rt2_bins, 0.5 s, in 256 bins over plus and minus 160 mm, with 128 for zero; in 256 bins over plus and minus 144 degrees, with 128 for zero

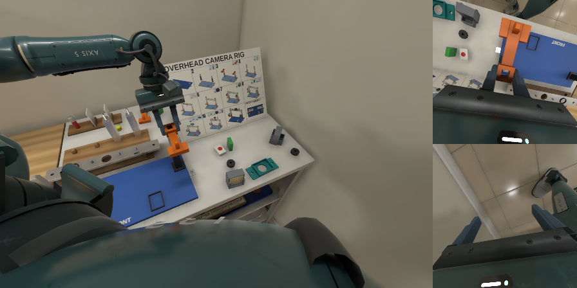R 137 -355 430, 0 -1 -100, -66 75 -1, 110. L 374 315 975, -16 -20 -97, -77 64 -1, 31. Base. Head 26 49. Camera 99 34 1327, 60 29 -75, 44 -90 0

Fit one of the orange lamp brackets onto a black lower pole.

0 128 128 128 128 128 128 0 124 129 113 128 128 128 255 128 128 128 128 128
